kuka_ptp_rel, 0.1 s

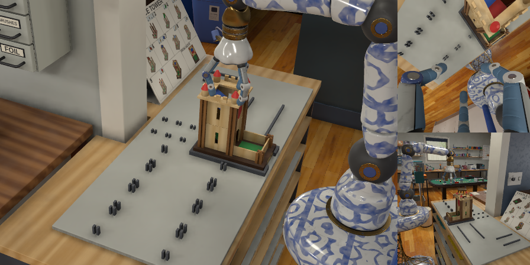R joints 0 2 -3 96 1 84 156, 428 -20 314, -3 1 -100, -94 -34 2, 73, tips 0 -45 147, 38 22 147, -39 22 147. Torso joints 529. Base. Camera 72 1104 991, 30 -77 -57, -92 -39 4

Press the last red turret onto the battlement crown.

END
